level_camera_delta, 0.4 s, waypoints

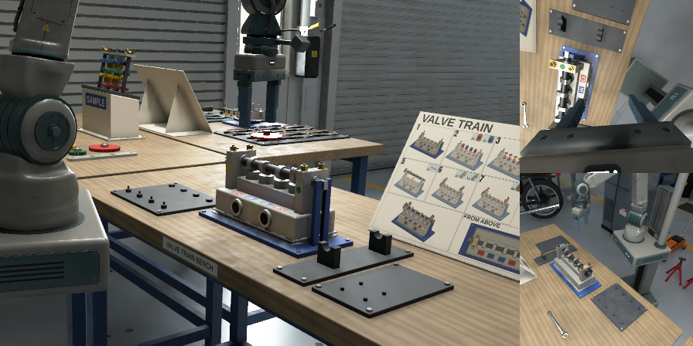R 4 158 1218, 0 100 0, -54 0 -84, 81. Base. Camera 1244, 1 21 98, 100 -4 0

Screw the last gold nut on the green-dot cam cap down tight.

R499505499500498500500 B500500500
